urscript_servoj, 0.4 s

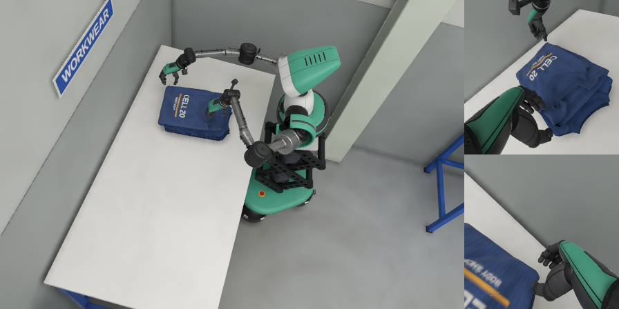R joints 100 15 -77 45 68 -64 27, 753 -98 959, -1 7 -100, 100 10 0, 40, tips 14 20 124, 21 74 125, 4 75 125, -13 75 122, -28 77 109. L joints 128 50 -99 118 93 -77 60, 454 96 1009, -25 -3 -97, -95 18 24, 45, tips 15 -17 124, 21 -77 126, 4 -77 126, -12 -77 121, -28 -80 110. Torso joints 192. Base. Camera 431 1340 2623, -4 -53 -85, -99 -12 12
servoj([1.7456, 0.2656, -1.3357, 0.7915, 1.1835, -1.1099, 0.4684]) # right
rq_move(149) # right
set_thumb([0.014, 0.020, 0.124]) # right
set_index([0.021, 0.074, 0.125]) # right
set_middle([0.004, 0.075, 0.125]) # right
set_ring([-0.013, 0.075, 0.122]) # right
set_little([-0.028, 0.077, 0.109]) # right
servoj([2.2347, 0.8775, -1.7261, 2.0629, 1.6314, -1.3392, 1.0438]) # left
rq_move(135) # left
set_thumb([0.015, -0.017, 0.124]) # left
set_index([0.021, -0.077, 0.126]) # left
set_middle([0.004, -0.077, 0.126]) # left
set_ring([-0.012, -0.077, 0.121]) # left
set_little([-0.028, -0.080, 0.110]) # left
set_torso([0.192])
set_base([0.000, 0.000, 0.0000])

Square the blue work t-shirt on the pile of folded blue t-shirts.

servoj([1.7505, 0.2807, -1.3439, 0.8167, 1.1925, -1.1136, 0.4805]) # right
set_thumb([0.015, 0.019, 0.124]) # right
set_little([-0.028, 0.076, 0.109]) # right
servoj([2.2342, 0.8776, -1.7269, 2.0634, 1.6306, -1.3389, 1.0442]) # left
rq_move(134) # left
set_ring([-0.012, -0.078, 0.121]) # left
set_little([-0.028, -0.080, 0.109]) # left
